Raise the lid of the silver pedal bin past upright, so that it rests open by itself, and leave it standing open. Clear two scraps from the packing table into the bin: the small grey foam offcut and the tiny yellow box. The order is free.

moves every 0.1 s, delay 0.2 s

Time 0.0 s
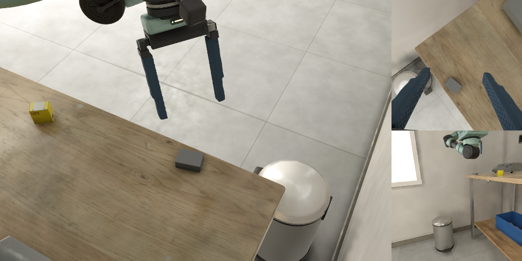C551 R493618355516593468406505466080e514592435

hold
R503507505
R508517512498499500500
R514527519497497500500
R519534524497496499500e511525536
R520539527497496499500
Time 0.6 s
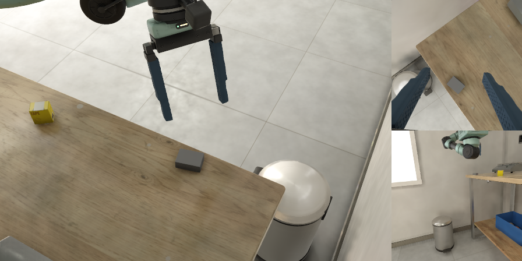C551 R495623359517593466407504465080e516595439

R520540529497496499500
R520540529498496499500
R520540529498496499500e497535543
R520540529498495499500e492534543
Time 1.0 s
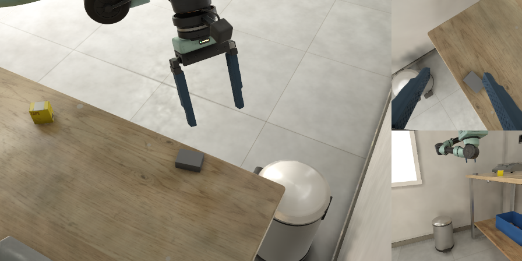C551 R504640371521591463409504459080e520608456

R519539529498495499500e488534541
R519539529498495499500
R519540530498494499500
R519540530499493499500
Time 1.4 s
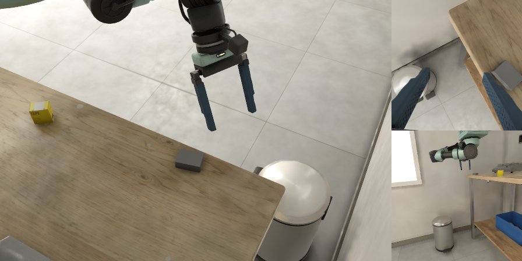C551 R513658384525589461412503452080e517624475

R518540530499493499500
R518540530499494499500e465526534
R517540530499494499500
R517540531499493499500
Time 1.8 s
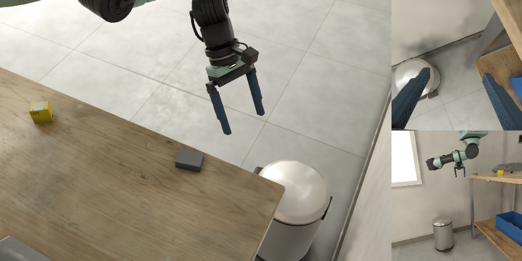C551 R522676397530587461418503443080e504641492

R516540531499493499500
R515540532500493499500
R515540532500492499500
R514541532500492499500
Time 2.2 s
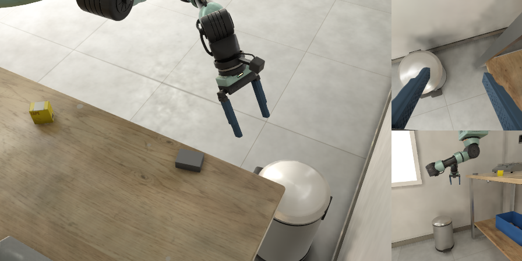C551 R529695411535586463424503435080e486651505

R513541532500493499500e474499512
R512541532500493498500e483488512
R512541533500492498500e485492509
R511541532500492499500e482505504
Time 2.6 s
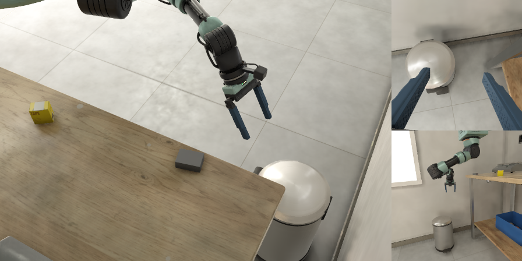C551 R535713425540585467432504427080e472654510

R510541532500492499500e480513500
R508542532500493498500e480516498
R506543531500493498500e483516496
R504544529500492498500e490512496
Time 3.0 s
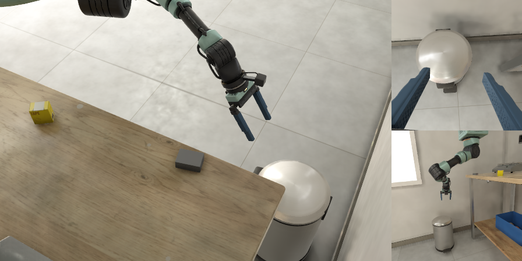C551 R540732440546584472441505419080e464655512

R502544528500492498500e490515493
R500539522500493498500
R497531514501495498500
R497520508501497498500
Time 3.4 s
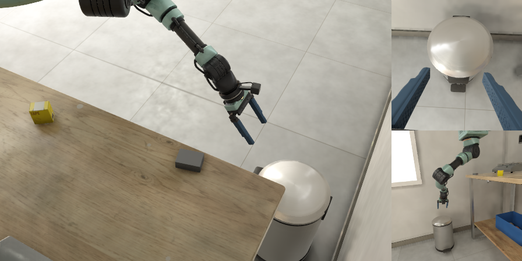C551 R541751453552583477451507413080e458662510

R499508503500498499500
hold
R500499500
hold
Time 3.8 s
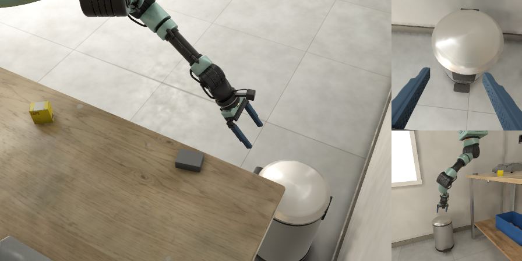C551 R540759455554581480455508411080e454668507

R500502500e500503500
R500508500e500509500
R500515500e500516500
R500521500e501520500
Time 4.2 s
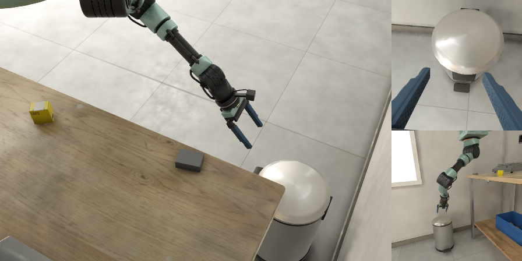C551 R540759455554582480455508411080e454668507

R500526500e501523498
R500524500e501522498
R500519500e500519500
R500519500e500519500
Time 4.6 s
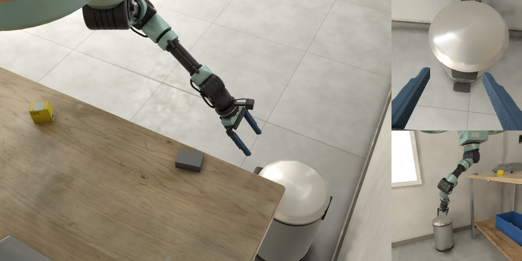C551 R540770455554582480455508411080e454677506

R500519500e500519500
R500518500e500519501
R500519500e500520501
R500518500e500519501
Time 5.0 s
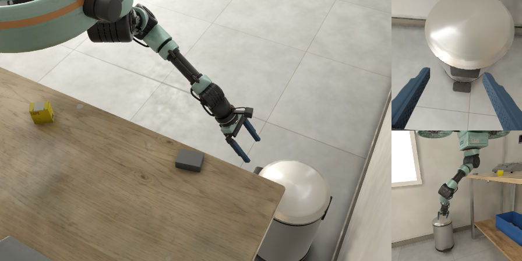C551 R540778455554582480455508411080e454686506

R500512500e499515502
Re499507502
hold
hold
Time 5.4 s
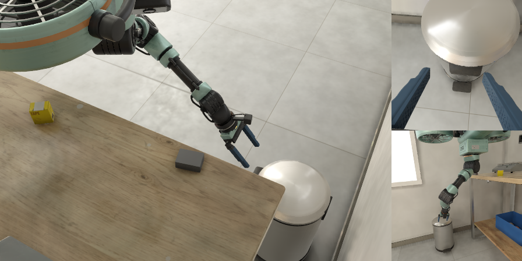C551 R540785455554582480455508411080e454694507

hold
R499503499500500500460
R496514498499500501460
R492527497498500501460
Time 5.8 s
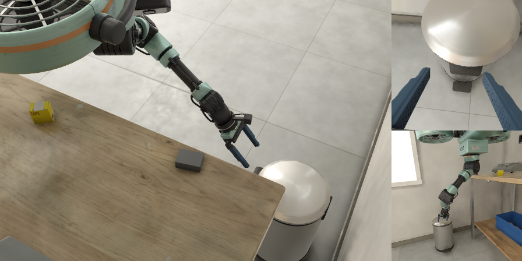C551 R540785455554582480455508411080e454694507

R491538495497501501460e499518486
R493544494497500501460e502522481
R500541494498500501467e510520480
R508533494e515517480
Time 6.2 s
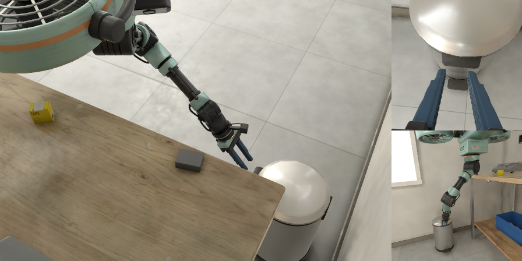C551 R537798454553582477454504411026e454699503

R513522493
R513510492
R509494495
R504481499
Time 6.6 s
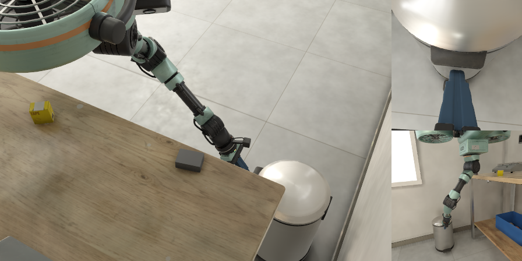C551 R541811451552582476454503411000e460707495

R503471500
R504465498e496486515
R508459496e497485515
R511455494499500499500
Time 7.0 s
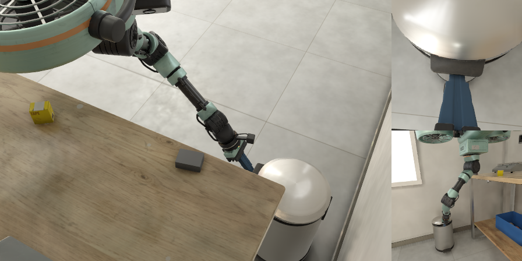C551 R543802450552582476454503411000e461704498

R515453492499500498500
R519453490499500498500
R523455487499500498500e516485506
R526457485499500498500e519488502
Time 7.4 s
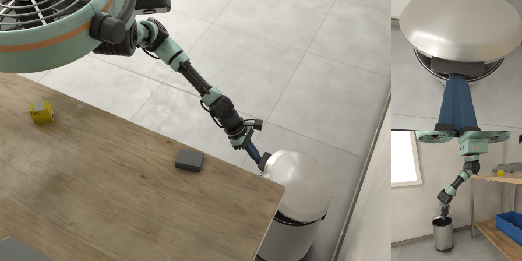C551 R548782447553581476454503411000e462696504

R530460483499501498500e524489499
R532463483
R534467481499500498500
R537470480
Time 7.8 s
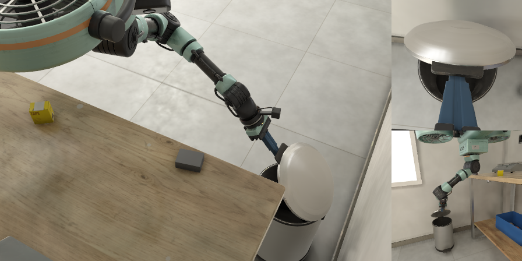C551 R560764441555580475454503411000e471690506

R539473479499500498500
R540477479498500498500e532493482
R540481478e531495478
R538486479499500498500e530493477
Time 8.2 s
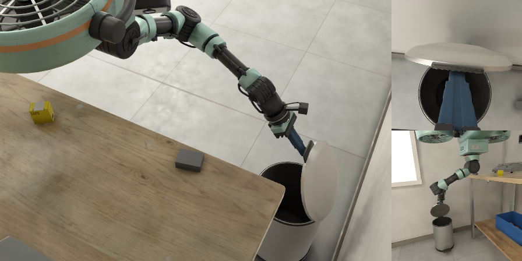C551 R576751431557578473454503411000e486684501

R532491482e525493479
R526495486e519496481
R522497489
R519499490
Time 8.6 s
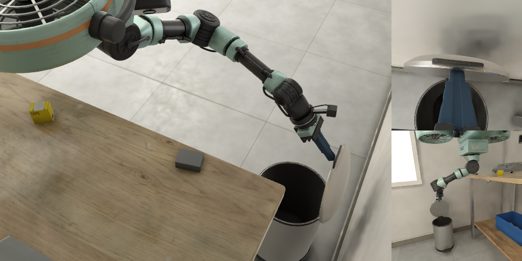C551 R592745423558577472454502411000e499681491

R517499491
R515499492
R508499495
R502500499
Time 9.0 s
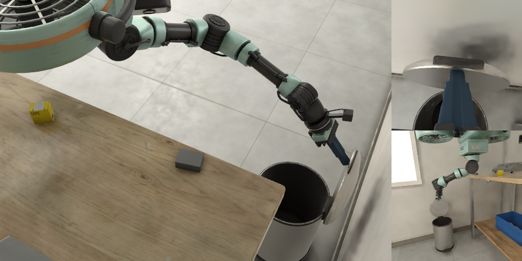C551 R600745418558577472454502411000e506680483

hold
hold
R489492502501502501540
R477482503502504503540
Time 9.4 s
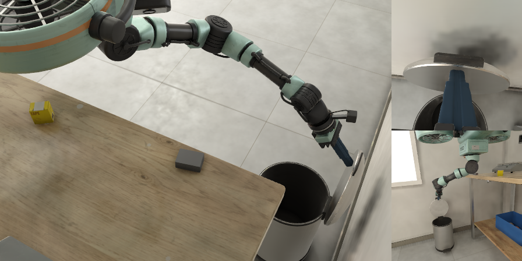C551 R602745418558577472454503411000e507679481

R468473500502506504540
R463467494502507504540
R462463491502508504540
R462462488502510504531
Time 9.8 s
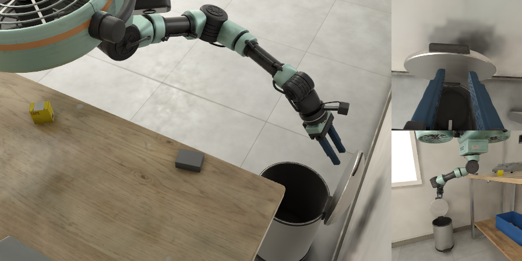C551 R591735418553580470448503415042e505675488

R462462486502510503500
R463463486501510503500
R463463485501511503500
R463462484501511502500
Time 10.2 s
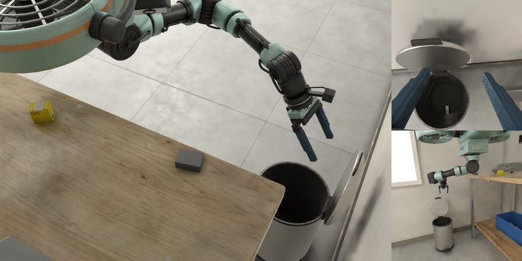C551 R574719412545583466437503423080e502666495

R463463483501511502500
R463463483500512502500e500476502
R463463483500512502500e501478501
R463464482501512501500
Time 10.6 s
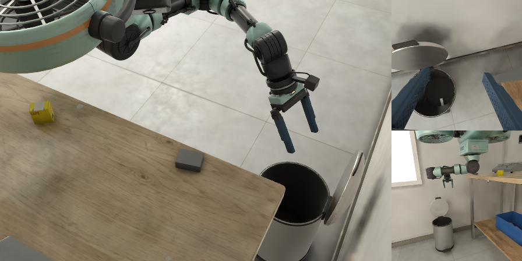C551 R558702405536584460424502435080e501656498

R463465481500512501500
R462466481500513502500
R462465481500513501500e505481492
R461466480500513501500e506480490
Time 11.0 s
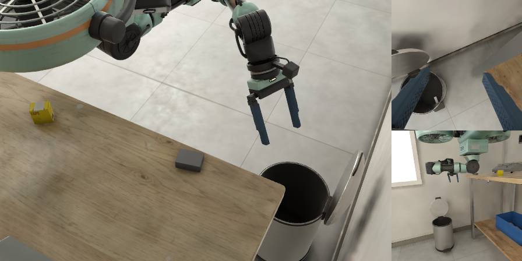C551 R541686397527585455414501449080e502648497

R461467480500514501500e508483487
R461469479500515501500e510485484
R460470478499516501500e510485482
R459471477499517501500
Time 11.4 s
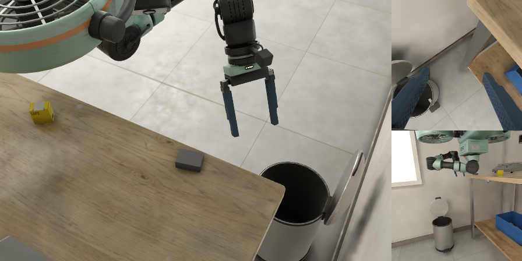C551 R523671389517585451405500469080e505639493

R460475477499518500500
R463479477499518500500e513492475
R467485479498518501500e512497476
R471492481498518501500e514507475
